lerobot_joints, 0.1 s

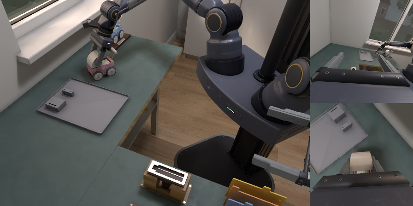R joints 77 58 71 92 100 -48 4, 524 -454 91, 45 6 -89, 13 -99 0, 55. L joints 65 11 14 109 63 91 54, 386 328 359, 57 -82 -7, -81 -57 15, 110. Torso joints 530. Camera 721 499 724, -34 -64 -69, -89 45 3
{"right_j1.pos": 76.5, "right_j2.pos": 58.5, "right_j3.pos": 70.6, "right_j4.pos": 92.3, "right_j5.pos": 100.0, "right_j6.pos": -48.3, "right_j7.pos": 4.2, "right_grip.pos": 50, "left_j1.pos": 65.3, "left_j2.pos": 10.7, "left_j3.pos": 13.6, "left_j4.pos": 109.5, "left_j5.pos": 63.0, "left_j6.pos": 90.9, "left_j7.pos": 54.0, "left_grip.pos": 100, "t1.pos": 529.6}

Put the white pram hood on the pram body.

{"right_j1.pos": 76.6, "right_j2.pos": 58.7, "right_j3.pos": 70.3, "right_j4.pos": 92.3, "right_j5.pos": 99.8, "right_j6.pos": -48.0, "right_j7.pos": 4.2, "right_grip.pos": 64, "left_j1.pos": 65.4, "left_j2.pos": 10.6, "left_j3.pos": 13.5, "left_j4.pos": 109.5, "left_j5.pos": 63.0, "left_j6.pos": 90.9, "left_j7.pos": 54.0, "left_grip.pos": 100, "t1.pos": 529.6}
